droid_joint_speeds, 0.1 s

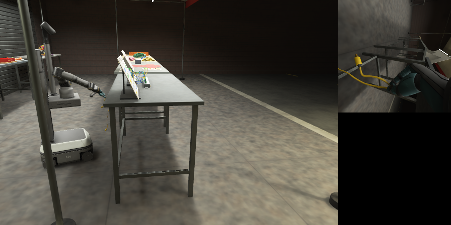R joints 110 62 76 138 -19 10 -125, 424 -93 641, 69 -18 -71, 25 97 0, 0, tips 13 34 105, 14 45 106, 5 38 52. Torso joints 295. Base. Camera 20 -2366 1203, 43 85 -31, 90 -44 2

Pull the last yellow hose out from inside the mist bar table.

[0.01, 0.01, -0.01, 0.01, 0.00, 0.00, -0.01, 1.00, 0.000, 0.000, 0.000, 0.000, 0.000, 0.000, 0.000, 0.000, 0.000, 0.088, 0.000, 0.000, 0.00]
